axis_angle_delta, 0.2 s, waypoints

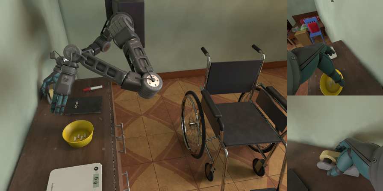R 511 169 836, -17 69 -70, 97 24 0, 74, tips 15 3 124, 21 91 125, 4 92 125, -12 92 122. L 342 537 1048, 41 -5 -91, 0 -100 5, 96, tips 15 12 123, 21 -106 124, 4 -106 125, -13 -107 122. Base. Camera 32 1250 1609, -8 -78 -62, -99 10 -1

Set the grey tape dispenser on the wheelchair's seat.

right position: 0.0 0.0 0.0; gripper: 6.6; thumb: 0.0 0.6 0.0; index: 0.0 -0.5 0.0; middle: 0.0 -0.5 0.0; ring: 0.0 -0.5 0.0
left position: 0.0 0.0 0.0
